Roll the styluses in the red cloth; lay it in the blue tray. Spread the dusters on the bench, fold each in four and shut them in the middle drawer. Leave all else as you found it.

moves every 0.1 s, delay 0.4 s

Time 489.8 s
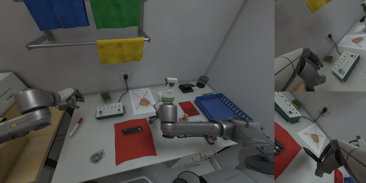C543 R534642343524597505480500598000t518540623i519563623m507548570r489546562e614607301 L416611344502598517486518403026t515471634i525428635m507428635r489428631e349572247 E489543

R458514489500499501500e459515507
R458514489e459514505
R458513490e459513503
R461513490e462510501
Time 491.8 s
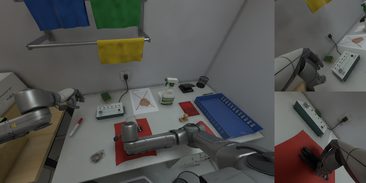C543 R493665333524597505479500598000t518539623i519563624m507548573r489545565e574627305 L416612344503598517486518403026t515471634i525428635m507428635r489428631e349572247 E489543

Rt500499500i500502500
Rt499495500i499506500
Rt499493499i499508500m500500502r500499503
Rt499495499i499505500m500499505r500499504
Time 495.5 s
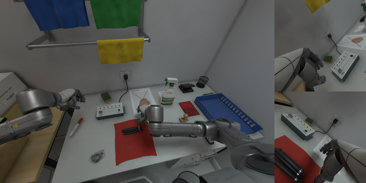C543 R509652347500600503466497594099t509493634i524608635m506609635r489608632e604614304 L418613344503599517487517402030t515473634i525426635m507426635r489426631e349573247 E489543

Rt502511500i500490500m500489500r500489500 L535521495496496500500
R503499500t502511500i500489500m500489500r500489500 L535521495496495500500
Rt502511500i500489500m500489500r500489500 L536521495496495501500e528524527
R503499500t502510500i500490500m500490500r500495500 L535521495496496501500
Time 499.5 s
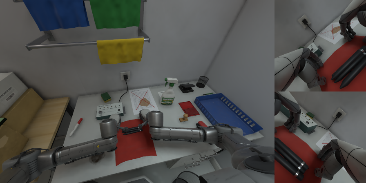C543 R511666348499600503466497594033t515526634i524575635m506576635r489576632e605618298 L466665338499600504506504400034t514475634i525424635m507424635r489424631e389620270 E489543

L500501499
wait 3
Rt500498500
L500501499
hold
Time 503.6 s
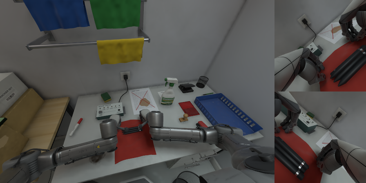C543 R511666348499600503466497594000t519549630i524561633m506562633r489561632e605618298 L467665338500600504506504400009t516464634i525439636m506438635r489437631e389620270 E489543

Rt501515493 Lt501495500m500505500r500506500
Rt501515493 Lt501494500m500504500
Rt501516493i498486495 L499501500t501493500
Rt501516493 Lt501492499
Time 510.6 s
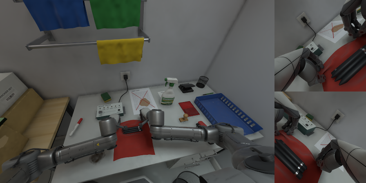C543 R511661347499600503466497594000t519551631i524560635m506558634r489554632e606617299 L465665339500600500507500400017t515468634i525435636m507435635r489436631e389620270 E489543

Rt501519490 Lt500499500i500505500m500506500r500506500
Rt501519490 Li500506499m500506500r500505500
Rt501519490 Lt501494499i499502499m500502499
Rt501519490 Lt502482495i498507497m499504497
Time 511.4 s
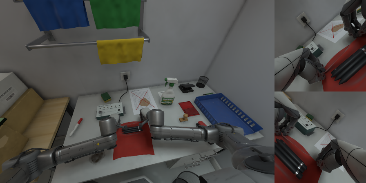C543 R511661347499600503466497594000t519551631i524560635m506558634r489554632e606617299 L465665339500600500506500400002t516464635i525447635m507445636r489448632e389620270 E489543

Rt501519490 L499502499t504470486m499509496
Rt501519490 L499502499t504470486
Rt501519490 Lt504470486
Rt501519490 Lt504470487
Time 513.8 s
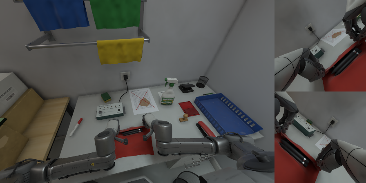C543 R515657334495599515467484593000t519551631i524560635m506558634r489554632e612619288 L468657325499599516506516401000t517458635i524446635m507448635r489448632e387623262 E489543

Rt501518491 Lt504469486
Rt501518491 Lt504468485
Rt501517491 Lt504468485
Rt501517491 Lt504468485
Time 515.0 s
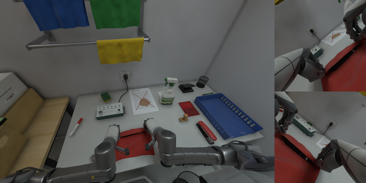C543 R516659327492597522467477592000t519552631i524560635m506558634r489554632e615622279 L469659318498597523506523403000t517458635i524446636m507448635r489448632e388627255 E489543

R501507493t501517491e501500497 L501508494t504469486
R501507493t501517491e501501496 L501507493t504469486i494519491
R501507494t501517491e501501495 L500506494t504470486
Rt501517491 L500504496t504470486
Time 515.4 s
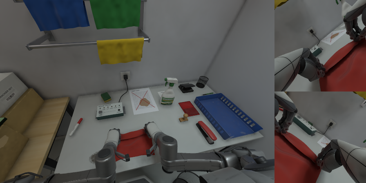C543 R517662324492597524468475591000t519553631i524560635m506558634r489554632e616623274 L470662315499597526506526404000t517457634i526446636m506452633r489448632e388629251 E489543

Rt501517491 Lt504470486
Rt501517491 Lt504470486
Rt501517491 Lt503470486
Rt501517491 Lt503471486
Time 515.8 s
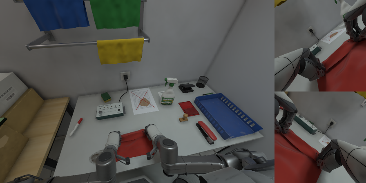C543 R517665322492597524468475591000t519553630i524560635m506558634r489554632e616623273 L470665313499597526506526404000t517456634i527445636m506454632r489448632e388629250 E489543

Rt501517491 Lt503471486
Rt501517491 Lt503471486
Rt501517491 Lt503471486
Rt501517491 Lt503471486
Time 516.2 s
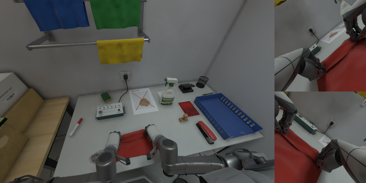C543 R517665322492597524468475591000t519553630i524560635m506558634r489554632e617623272 L470665313499597526506526404000t518455634i527445636m506454632r489448632e388629250 E489543

Rt501517491 Lt503471486
Rt501517491 Lt503471486
Rt501517491 Lt503471486
Rt501517491 Lt503471486
Rt501517491 Lt503471486
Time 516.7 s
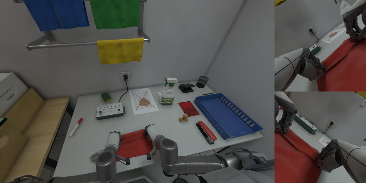C543 R517665322492597524468475591000t519553630i524560635m506558634r489554632e617623273 L470665313499597526506526404000t518455634i527445636m506454632r489448632e388629250 E489543

Rt501517491 Lt503471486
Rt501517491 Lt503471486
Rt501517491 Lt503471486
Rt501517491 Lt503471486
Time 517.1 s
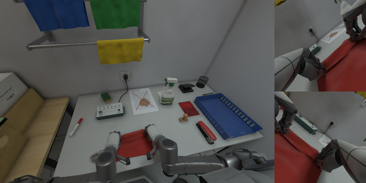C543 R517665322492597524468475591000t519553630i524560635m506558634r489554632e617623273 L470665313499597526506526404000t518455634i527445636m506454632r489448632e388629250 E489543

Rt501517491 Lt503471486
Rt501517491 Lt503471486
Rt501517492 Lt503471486
R501501499t500511495i498487495m501496499r500503500 L499499499t502477490i494515494m500498500r500497500
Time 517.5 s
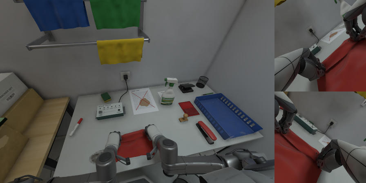C543 R517665322492597524468475591000t519553630i524560635m506558634r489554632e617623273 L470665313499597526506526404000t518455634i527445636m506454632r489448632e388629250 E489543

R502500499t499500500i499493498m501499500r500504500 L498498498t501486496i496509497m500496502r500498500
R503495499t497487503i500503500m501506501r500507500 L496494498t500500499i499498499m501489503r500494500
R504489500t496480504i500508500m500511501r500507499 L495488498t499506500i501493500m501491502r500493500
R505485500t496477503i500512500m500514501r500512500 L495484498t498512500i499490498m501486503r500490500
R505483501t498486501i501509500m500508500r500509500 L495484498t497516500i499486497m500484502r500489500
R506483502502500500500t499496500i500503500m500503500r500507500 L493483499501500500500t498510500i499491499r500489500e493494504
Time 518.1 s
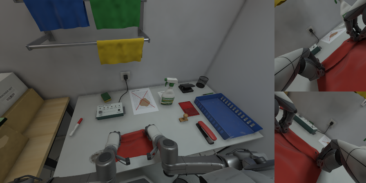C543 R517665322491597524468475591000t519552631i524561636m506558634r489557631e617623272 L470665313499597526506526404000t518455634i525443637m506452632r489446632e388629249 E489543

R507482505503500501500r500503500 L491482501503500500500i500496501m500492500e491492504
R508482506504500501500 L490481503504500500500
R509481507504500501500t500501500e510488504 L489481503504500501500
R508481506504500502500e510488504 L488482503504500501500t500499500i500501500
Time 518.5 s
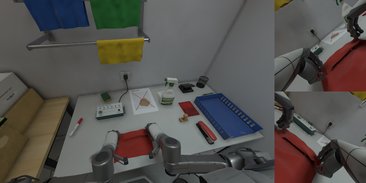C543 R519660322492597524468475591025t515529634i525571635m507571635r489568631e619621273 L468660312499597526506526404014t516465634i525433635m507437635r489436631e386628249 E489543

R508482506504500502500e510488504 L489482502504500500500
R505488504503500501500e506492502 L492488501503500500500
R502494502 L497494500
R500498500
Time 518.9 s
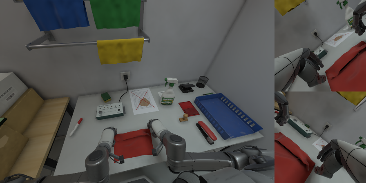C543 R523652325490595528468470590024t515530634i524571635m507571635r489571631e623617274 L464652313498595530505530405025t515470634i525429636m506429635r489429631e382625250 E489543

hold
R500500498t500499500i500501500m500501500r500501500 L500500499t500501500i500499500m500499500r500499500
R497504489497500499500t499496500i500504500m500504500r500504500 L504504491497500500500t499504500i500496500m500496500r500496500
R494508478492500497500 L510509482492500500500
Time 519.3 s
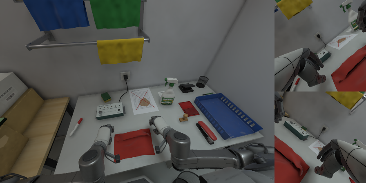C543 R525647327489594532468466589024t515530634i524571635m507571635r489571631e625614275 L461647314498594534505534406024t515469634i525429636m506429635r489429631e379622250 E489543

R491511471489500496500 L514512476488500499500e515512500
R491512469488500496500 L515512476487500499500e516512501
R491513469488500495500 L515512476487500499500e517512499
R491513469488500495500 L515513476488500500500e517513497
R491513469488500496500 L515513475488500500500e517512497
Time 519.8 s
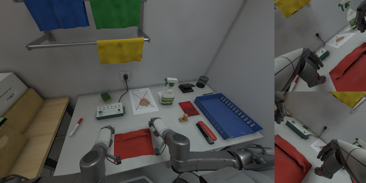C543 R524649323490596527468471590030t515527634i524574635m507574635r489574631e624616274 L463649311498596529505529404030t515472634i525426636m507426635r489426631e381624249 E489543

R491513470488500496500e480521486 L514513476488500499500e516512497
R494512479492500497500e485517484 L510512484491500499500
R497512490 L504512492
R499512498 L501511498
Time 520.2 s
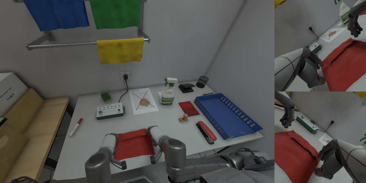C543 R520655310496599511467488594032t515526634i524575636m507575635r489575631e617623272 L469655301500599512506512401032t515473634i525425636m507425636r489425631e388630248 E489543

R500512500 L500512499
R500511499 L500511499
R500511499 L499511499
R500507499 L499508499
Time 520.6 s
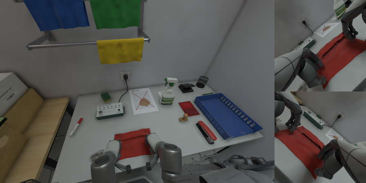C543 R518660301500600500467500594032t515526634i524575636m507575635r489575631e612629267 L473660294500600500506500400032t515473634i525425636m507425636r489425631e392633247 E489543

hold
hold
hold
R500502499t500501500i501500500
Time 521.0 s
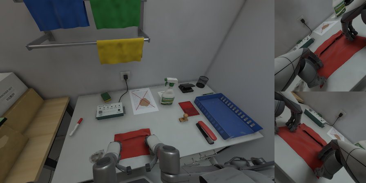C543 R518665301500600500467500594032t515526634i524575636m507575635r489575631e613629266 L473665293500600499506499400032t515473634i525425636m507425636r489425631e391633245 E489543

L500502499
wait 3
Rm500499500
hold
Rt500501499 Lm500499500
Ri500501500
hold
R500502499i499501500 L500502499i501500500
hold
Rt500501500i500499500r500498500 Lt500499500
Rt500505500i500497500m500499500r500494500
Rt500506499r500495500
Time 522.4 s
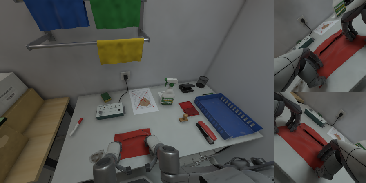C543 R518666301500600500467500594031t515527633i525574635m507574635r489575631e613629265 L473666294501600500506500400032t515474634i525425635m506425635r489425631e391633244 E489543

R501502499i500497500m500498500r500496500
Rt500502500r500498500 Li500499500
Rt499499501i500499500r500498500
Rt499498501
Rt500502500i500497500m500498500r500498500 Lt500498500i500501500m500501500r500502500
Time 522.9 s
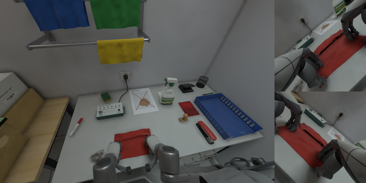C543 R518666302500600500467500594025t515531633i525572635m506573635r489570631e613629265 L473666294500600500506500400032t515474634i525426635m507425635r489425631e391633244 E489543

Rt501511497i499492498m500495499 Lt501495500i500504500m500504500r500505500
Rt502521493i499486496m500492498 Lr500505500
R500502499t502524491i498485495m500492497r500498500 Lt501495500i500504500m500504500r500505500
R500502499t501517493m500494498r500498500 Lt501495500i500504500m500505500r500505500
Rt500512495i499491497m500495499r500497500 Li500504500r500505500
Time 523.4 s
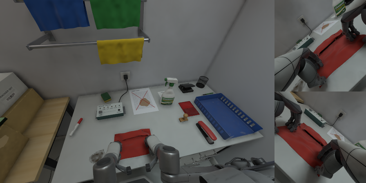C543 R518666302500600500467500594023t516532633i525572635m506572635r489568631e613629265 L473666294500600500506500400032t515473634i525425635m507425635r489425631e391633244 E489543

Rt500512495 Lt501495500i500504500m500505500r500505500
R500502499t500513495i499490497m500494499r500498500 Lt501495500i500505500m500505500r500506500
R500503499t500513495i499489497r500498500 L500503500t501495500i500505500m500505500r500506500
Rt500514494m499494498r500497500 Lt501494500i500505500m500505500r500506500
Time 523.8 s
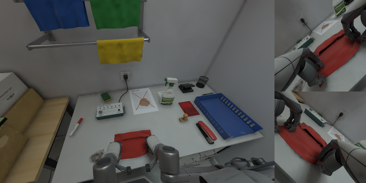C543 R518666302500600500467500594000t519548629i524562632m507565633r489565631e613629265 L473666294501600499506499400023t515469634i525430635m507430635r489432632e391633244 E489543

R500503499t501515494i499488496m499493498 L500502500t501494500i500505500m500505500r500506500
Rt501516493r500498500 Lt500498500i500505500m500505500r500506500
Rt501516493 Lt500500499i500506500m500505500r500506500
R500502499t501517493i498488496m500493498r500499500 Li499506500m500505500
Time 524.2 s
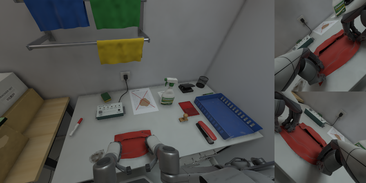C543 R518666302500600500467500594000t518548630i524561633m507563634r489563631e613629265 L473666294501600499506499400013t516466635i525435635m507437635r489439632e391633245 E489543

Rt501517493r500499500 Li499506500m500505500
Rt501517492i499487495r500499500 Li500506499m500505500
Rt501518492i499486495m500492497r500498500 Lt501487497i499507497m500502499
Rt501518492 Lt503476492i497511495m499504497
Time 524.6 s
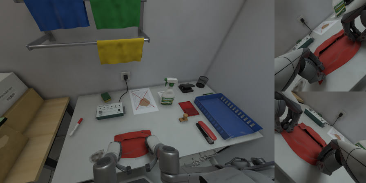C543 R518666302500600500467499594000t518547630i524561634m506562634r489560631e613629265 L473666294501600499506499400005t516463635i525441636m507443635r489446632e391633245 E489543

Rt501519492 L499502498t504469487i495515492m499506495
Rt501519491m500492497r500499500 Lt503471488i496516493
Rt502520491i498486494 L500502499t503473488m500507496
Rt502520491 Lt503473488
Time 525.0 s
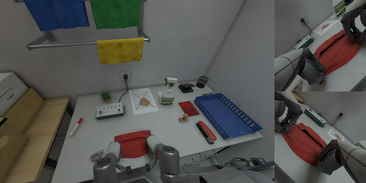C543 R518666302500600500467500594000t518547631i525560634m506562634r489559631e613629265 L473666294500600500506500400000t516463634i525447635m507448635r489448632e391633245 E489543

Rt502520491r500499500 Lt503473488i498518492m500508497
Rt502520491 Lt503472488i499519492
Rt502520491 Lt503472488
Rt502520491 Lt503472488
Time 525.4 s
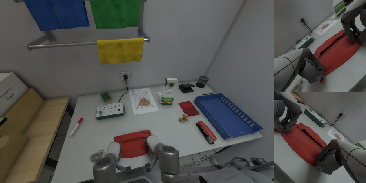C543 R518666302500600500467500594000t518547631i525560634m506562635r489557631e613629265 L473666294501600500506500400000t517458633i523446636m506447634r489448632e391633244 E489543

Rt502520491 Lt503472488m499509496
R500502498t502520491m499491496 Lt503472488
R500499499t502520491 L500498500t503471488
R500495500t502520491 L499494500t503471487
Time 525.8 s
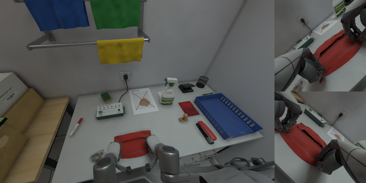C543 R518666302500600500467500594000t518547631i525560635m507562635r489556631e613629265 L473666294500600500506500400000t517458634i524447635m507448635r489448632e391633244 E489543

R500491501t502520491 L499491501t503471487
R500489501t502520491i497485494 L500489500t503471487i495518491
R500489501t502520491 L500489500t503471487
R500490501499500500500t502520491r500499500 L500490500t503471487m497510495
R500493501t502520490m500492497 L500494500500499501500t503470487i494517492
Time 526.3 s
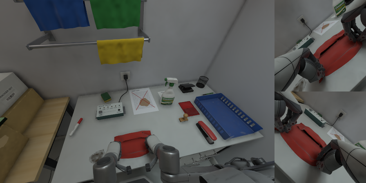C543 R518665302500600500467500594000t518547631i525560635m506561635r489556631e613629265 L473665294500600499506499400000t517458634i524447635m509448635r489448632e391633244 E489543

R499497500t502521490i497484494 L500497500t503470487
Rt502521490 Lt503471487
Rt502521490m500492496r500499500 Lt503471486
Rt502522490m500492496 Lt503471486
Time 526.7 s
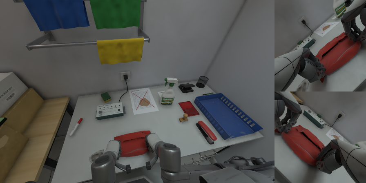C543 R518661302500600499467501594000t518547632i525560635m506560634r489556631e612629267 L473661294500600500506499400000t517458634i527448635m508447636r489448632e392633246 E489543

Rt502522490 Lt503471486
Rt502522490i496484493 Lt503471486
Rt502522489m500491496r500499500 Lt503471486
R499496502t502522489 L499497502t503471486
R499492507t502522489 L498493506t503471486
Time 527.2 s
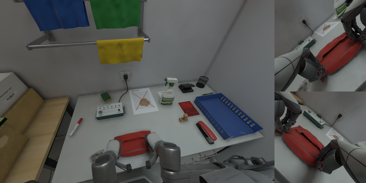C543 R518660302500600499467501594000t518547632i526559635m506559635r489555631e612629267 L473660294499600499507499400000t517458634i524447635m507448636r489448632e393633246 E489543

R498489510t502522489 L498490510t503471487e498495512
R498489511t502522489e492504505 L498489511t503471487
R497488511t502522489e483516484 L498488510t503471487
R498488510t502522489e473526465 L498488510t503471486
R498490511t502522489e474521471 L498489510501501500500t503471486
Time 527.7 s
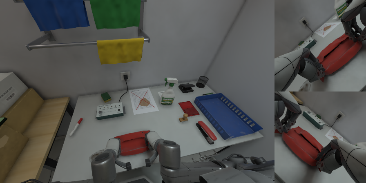C543 R518659304500600499467501594000t518547632i526560635m506559635r489554631e611629269 L472658296500600499507499400000t517458634i524447635m507448636r489448632e393633247 E489543

R498492512501500499500t502522489e483511492 L497492512t503471486
R498494514t502522489 L497494514t503471487
R498494515t502522489 L498494515t503471487
R498494514t502522489 L498493514t503471487
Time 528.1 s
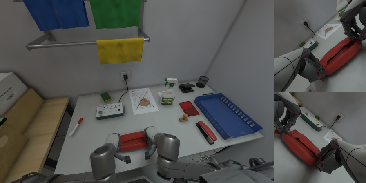C543 R517654309500600498467502594000t518547632i526560635m506559635r489554631e605634263 L471654301500600499507499400000t517458634i524447635m507448636r489448632e393631252 E489543

R498493514t502522489 L498493514t503471486
R498496514t502522489 L498496514500500500500t503471486
R498499514500500500500t502522489 L498500514499500500500t503471486
R498502514499500500500t502522489 L497502514t503471487
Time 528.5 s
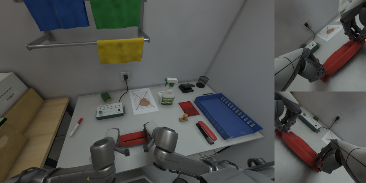C543 R516652315501600499467501594000t518547632i526560635m506559635r489554631e600637264 L470652307500600500506500400000t517458634i524447635m507448636r489448632e392630256 E489543

R498503514499500499500t502522489 L498503514499500499500t503471487e497494508
R498503514499500499500t502522489 L498503514499500499500t503471487
R498503513499500500500t502522489 L497503513499500500500t503471486
R498503513499500500500t502522489 L498504512499500500500t503471486
